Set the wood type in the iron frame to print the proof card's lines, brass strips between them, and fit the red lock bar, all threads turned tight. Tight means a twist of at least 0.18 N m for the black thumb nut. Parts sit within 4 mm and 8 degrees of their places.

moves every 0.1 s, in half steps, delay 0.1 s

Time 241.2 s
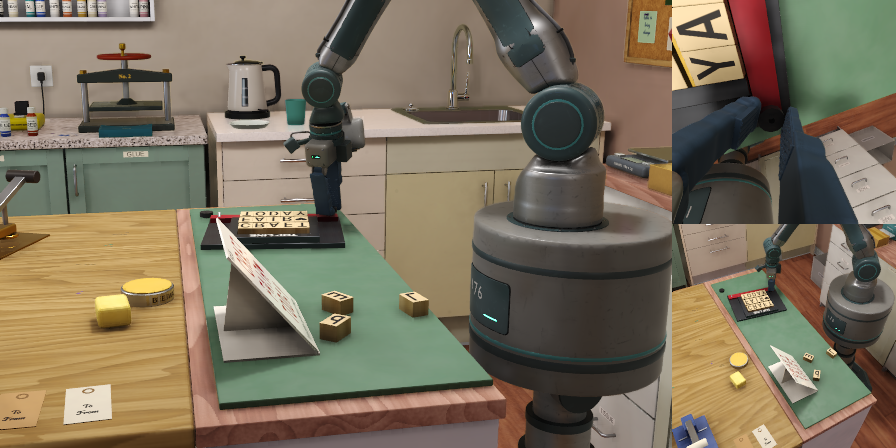C514 R498601665510598518547480586026e546462631

R513498490500604500500
R512498486500614500500
R508498484498618501500
R507498482498620501500
R502498483498620501500
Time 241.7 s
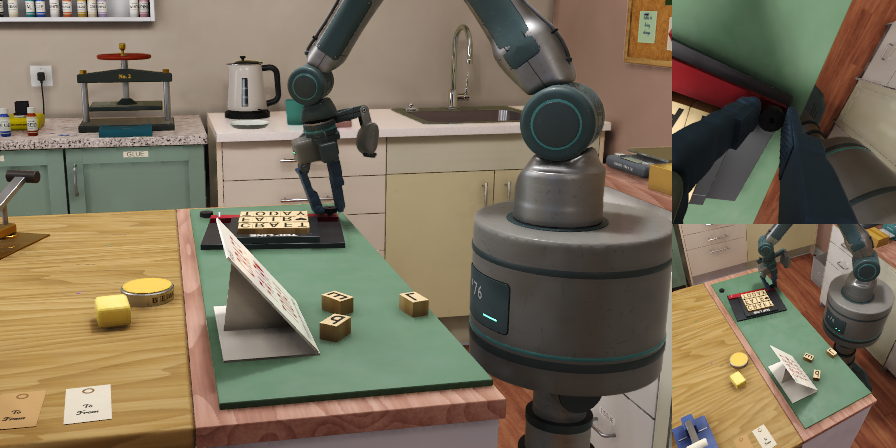C514 R500601662520598500598480503026e543465635

R500498483498618501500
R495498484500618500500
R492498486499620498500
R489498488497620500500
R487498490498618501500
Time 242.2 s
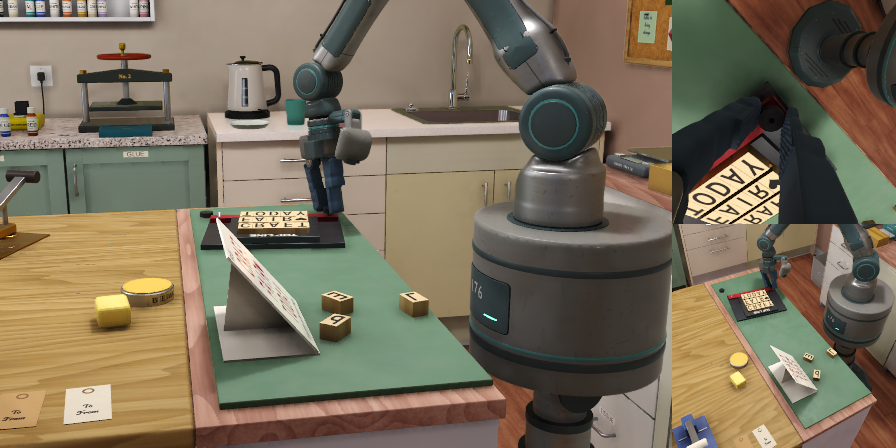C514 R498601658509598481546479414026e545465639

R485498494500618500500
R485498496497618500500
R484498502497618500500
R486498505498618501500
R487498510498620501500
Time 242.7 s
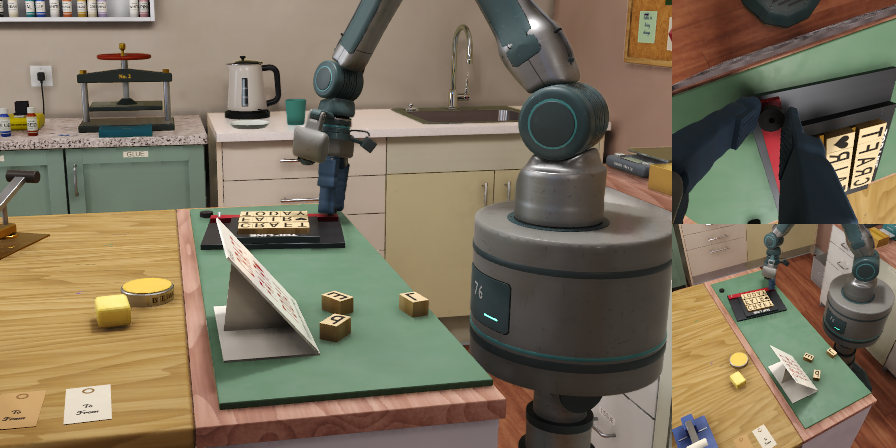C514 R494601659488598483444479420026e551462639

R490498510498618501500
R494498512498608501500
R497498512498600501500
R498498511498590501500
R500498510500582503500
